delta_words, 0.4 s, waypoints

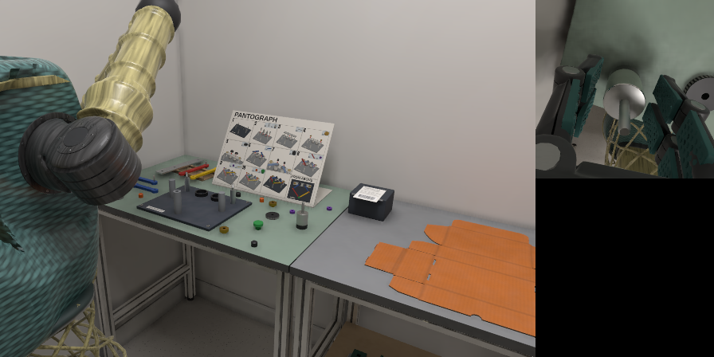R -597 519 1339, 0 100 0, 91 -1 -41, 51. Base. Camera 563, 1 34 94, 100 -3 0

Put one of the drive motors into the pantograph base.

R right 0 close 42 B500500500
